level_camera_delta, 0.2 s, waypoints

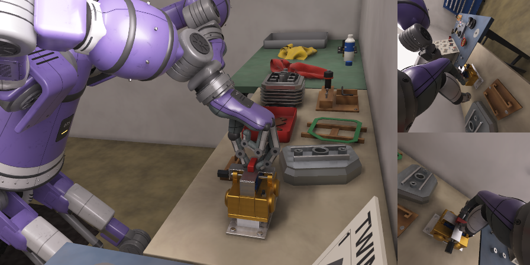R 78 318 643, 2 100 -1, 94 -2 -33, 11, tips 14 33 123, 23 59 124, 6 59 125, -10 43 56. L 47 263 812, 48 86 -16, 33 0 95, 13, tips 15 -27 124, 15 -66 125, 6 -43 74, -10 -40 66. Base. Camera 431, -3 37 93, 100 7 0

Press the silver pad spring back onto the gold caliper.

R500503499499500501517t501490501i500507501m500508500r500499505 L501500500499500499501t500499500i500500500m500500500r500500500 B500500500
